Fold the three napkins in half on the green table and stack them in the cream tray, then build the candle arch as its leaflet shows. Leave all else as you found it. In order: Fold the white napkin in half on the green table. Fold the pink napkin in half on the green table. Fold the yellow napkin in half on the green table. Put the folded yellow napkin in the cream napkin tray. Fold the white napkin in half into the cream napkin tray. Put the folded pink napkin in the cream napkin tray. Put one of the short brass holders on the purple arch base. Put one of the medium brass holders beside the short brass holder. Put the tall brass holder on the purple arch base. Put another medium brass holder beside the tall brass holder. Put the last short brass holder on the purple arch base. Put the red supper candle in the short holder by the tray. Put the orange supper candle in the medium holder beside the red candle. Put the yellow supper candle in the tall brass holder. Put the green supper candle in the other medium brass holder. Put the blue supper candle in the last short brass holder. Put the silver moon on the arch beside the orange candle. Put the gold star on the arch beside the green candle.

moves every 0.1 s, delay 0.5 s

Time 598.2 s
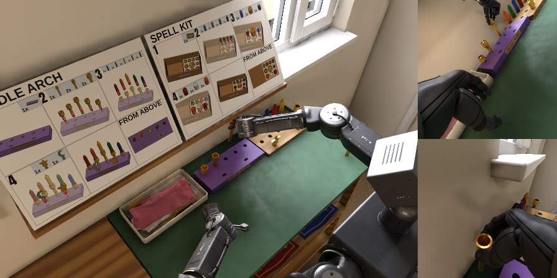C546 R529745505450578537559500581022t513522604i520557605m506558605r491534548l482534544e609694456 L509757401496599516523517404038t513486605i518436605m503436605r490435602l477433592e495693303

R502494489500489500500
R502496489500488500500
R501497488500487500500
R501497488500487500500
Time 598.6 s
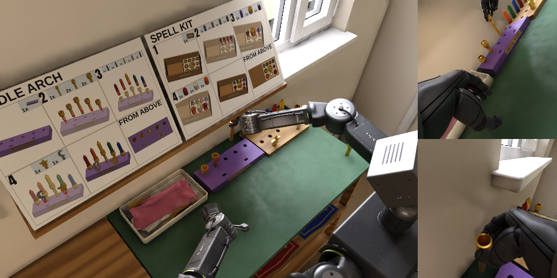C546 R529740503447579532552500585022t513522604i520557605m506557605r491536547l482535543e613691459 L509757401496599516523517404038t513486605i518436605m503436605r490435602l477433592e495693303

R501498487500486500500
R501498487500486500500
R500498486499486500500
R500498486499486500500
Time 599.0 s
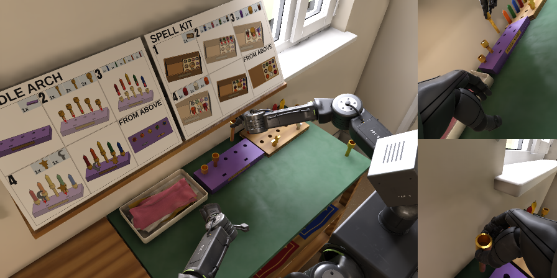C546 R529737500444579525541500591022t513522604i520557605m506557605r492536547l482535543e618688461 L509757401496599516523517404038t513486605i518436605m503436605r490435602l477433592e495692303

R498498485499486500500e510498503
R497499485500486500500e507497502
R496499485500486501500e505496501
R496500484500486500500e504498501
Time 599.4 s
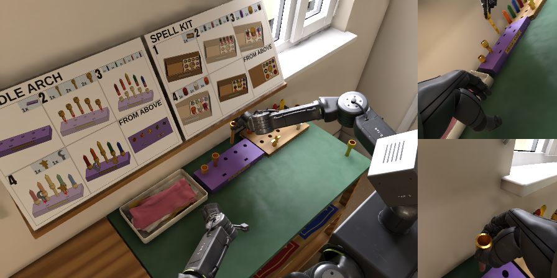C546 R529737495441579515524500597022t513522604i520557605m506557605r492536547l482535543e624687463 L509757401496599516523517404038t513486605i518436605m503436605r490435602l477433592e495692303

R496499485500487500500
R496499485500487500500
R496500486500488501500
R495500487500488501500
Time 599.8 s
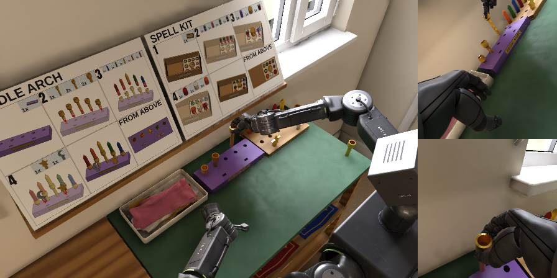C546 R528736490439579506511500599022t513522604i520557605m506557605r492536547l482535543e627686464 L509757401496599516523517404038t513486605i518436605m503436605r490435602l477433592e495692303

R494500487500489500500
R493500487500489500500
R493501487500490500500
R493501488500490500500
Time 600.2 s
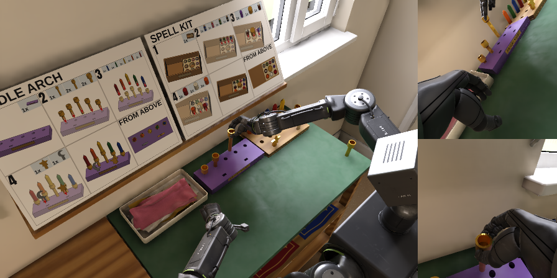C546 R526737485439579497495500600022t513522604i520557605m506557605r492536547l482535543e628686464 L509757401496599516523517404038t513486605i518436605m503436605r490435602l477433592e495692303

R495500492
hold
hold
hold
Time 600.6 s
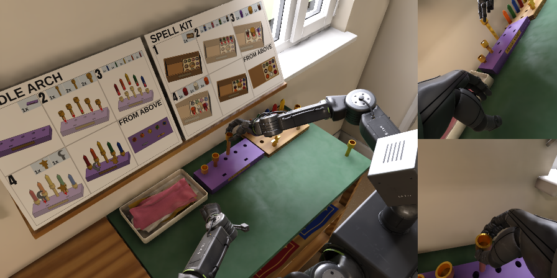C546 R524737480440579488480500598022t513522604i520557605m506557605r492536547l482535543e629686464 L509757401496599516523517404038t513486605i518436605m503436605r490435602l477433592e495692303

hold
R502500500
R501502499
R501503499501500500500
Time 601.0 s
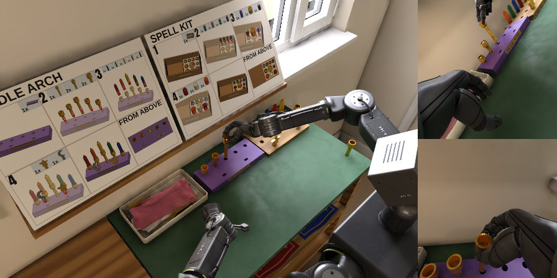C546 R522737477441579484474500596022t513522604i520557605m506557605r492536547l482535543e628687464 L509757401496599516523517404038t513486605i518436605m503436605r490435602l477433592e495692303

R501503499
R502503499
R502504499501500500500
R502504499
R501504499501500500500
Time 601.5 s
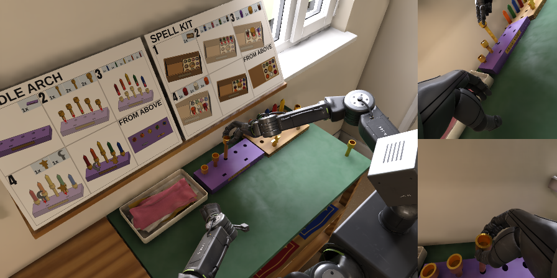C546 R522738477441579484473500596022t513522604i520557605m506557605r492536547l482535543e628687464 L509757401496599516523517404038t513486605i518436605m503436605r490435602l477433592e495692303

R501504499
R501504499
R501504500
R501503500
